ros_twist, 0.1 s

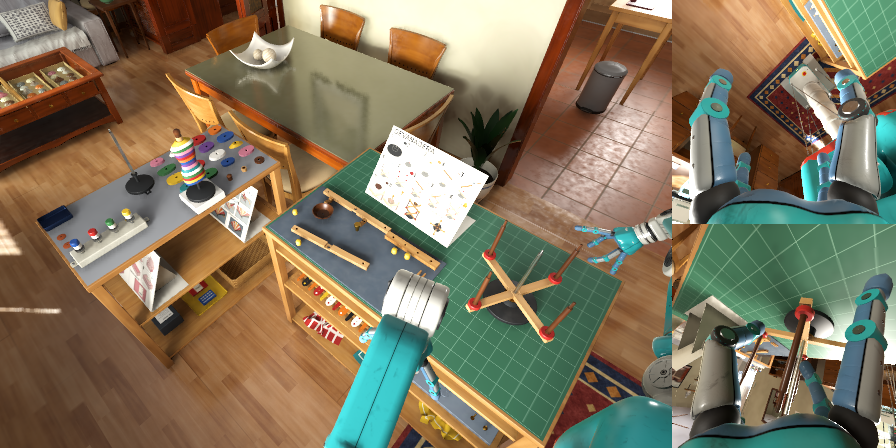R 196 -798 187, 55 28 -79, -23 96 18, 58, tips 0 -36 125, 93 0 111, 0 36 124, -95 0 110. L 418 -13 493, 0 0 -100, -1 -100 0, 126, tips 0 73 123, 73 0 123, 0 -73 123, -73 0 123. Base. Camera 335 226 1133, 44 -49 -76, -76 -65 -2

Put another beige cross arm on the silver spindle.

right_twist: {linear: {x: 0.000, y: 0.000, z: 0.000}, angular: {x: 0.00, y: 0.00, z: 0.00}}
right_gripper: {position: 0.118}
right_thumb: {thumb_x: 0.000, thumb_y: -0.133, thumb_z: -0.018}
right_index: {index_x: -0.066, index_y: 0.000, index_z: 0.033}
right_middle: {middle_x: 0.000, middle_y: 0.100, middle_z: -0.018}
right_ring: {ring_x: 0.063, ring_y: 0.000, ring_z: 0.032}
left_twist: {linear: {x: 0.000, y: 0.000, z: 0.000}, angular: {x: 0.00, y: 0.00, z: 0.00}}
left_gripper: {position: 0.126}
left_thumb: {thumb_x: 0.000, thumb_y: 0.000, thumb_z: 0.000}
left_index: {index_x: 0.000, index_y: 0.000, index_z: 0.000}
left_middle: {middle_x: 0.000, middle_y: 0.000, middle_z: 0.000}
left_ring: {ring_x: 0.000, ring_y: 0.000, ring_z: 0.000}
cmd_vel: {linear: {x: 0.000, y: 0.000}, angular: {z: 0.00}}
